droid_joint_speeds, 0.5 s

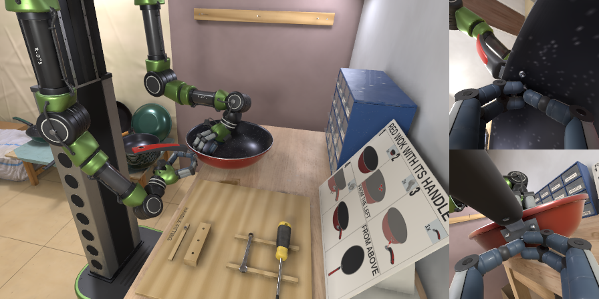R joints -17 -9 50 115 -101 -52, 315 34 928, 57 75 34, 82 -52 -24, 0, tips 0 -8 130, 12 7 130, -12 2 128. L joints -8 -5 97 -160 110 79, 325 34 938, -47 -77 -43, 3 48 -88, 0, tips 0 8 130, 12 -10 131, -12 -5 131. Torso joints 753. Base. Camera 699 -742 1439, -29 82 -49, 94 34 2

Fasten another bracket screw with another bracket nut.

[0.00, 0.00, 0.00, 0.00, 0.00, 0.00, 1.00, 0.000, 0.001, -0.003, 0.000, 0.000, 0.000, 0.000, 0.000, 0.000, 0.13, -0.13, 0.08, 0.34, -0.50, -0.80, 1.00, 0.000, -0.007, -0.003, 0.000, 0.009, -0.003, 0.000, 0.006, -0.003, 0.000, 0.000, 0.000, 0.000]
